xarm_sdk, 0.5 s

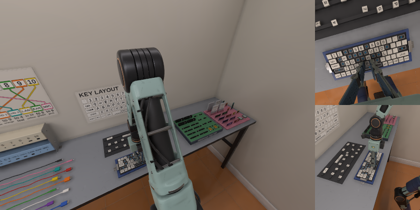R 400 -73 39, -1 0 -100, -16 -99 1, 20. Camera -8 84 716, 68 -47 -56, -57 -82 0
arm.set_servo_cartesian([399.7, -73.1, 39.1, 179.7, 0.4, -9.4])
arm.set_gripper_position(124)

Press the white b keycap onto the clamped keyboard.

arm.set_servo_cartesian([399.7, -72.8, 45.5, 179.6, 0.4, -9.4])
arm.set_gripper_position(51)
